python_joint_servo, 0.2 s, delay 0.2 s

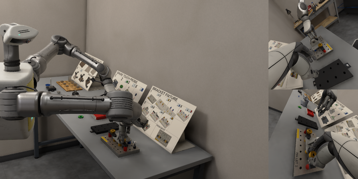R joints 91 31 -107 82 -55 24 146, 584 92 75, -2 0 -100, 19 98 -1, 20, tips 15 31 134, 26 64 135, 7 70 136, -11 47 60. L joints 85 91 -97 114 127 -40 -50, 549 366 153, 0 0 -100, -36 93 0, 36, tips 14 -25 134, 26 -76 135, 7 -77 135, -11 -43 71. Torso joints 767. Base. Camera 275 -1263 815, 24 92 -31, 97 -23 7
right.servo_j([1.580, 0.550, -1.866, 1.425, -0.957, 0.419, 2.542])
right.gripper.move(0.020)
right.move_thumb(0.015, 0.031, 0.134)
right.move_index(0.026, 0.064, 0.135)
right.move_middle(0.007, 0.070, 0.136)
right.move_ring(-0.011, 0.047, 0.060)
left.servo_j([1.491, 1.581, -1.701, 1.984, 2.218, -0.699, -0.867])
left.gripper.move(0.036)
left.move_thumb(0.014, -0.025, 0.134)
left.move_index(0.026, -0.076, 0.135)
left.move_middle(0.007, -0.077, 0.135)
left.move_ring(-0.011, -0.043, 0.071)
torso.move(0.767)
base.move(0.000, 0.000, 0.000)

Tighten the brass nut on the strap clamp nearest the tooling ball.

right.servo_j([1.539, 0.550, -1.813, 1.387, -0.939, 0.481, 2.426])
right.gripper.move(0.022)
right.move_thumb(0.015, 0.029, 0.134)
right.move_index(0.026, 0.065, 0.135)
right.move_middle(0.007, 0.071, 0.136)
right.move_ring(-0.011, 0.046, 0.060)
left.servo_j([1.491, 1.579, -1.701, 1.982, 2.219, -0.700, -0.868])
left.gripper.move(0.035)
left.move_thumb(0.014, -0.024, 0.133)
left.move_index(0.025, -0.076, 0.136)
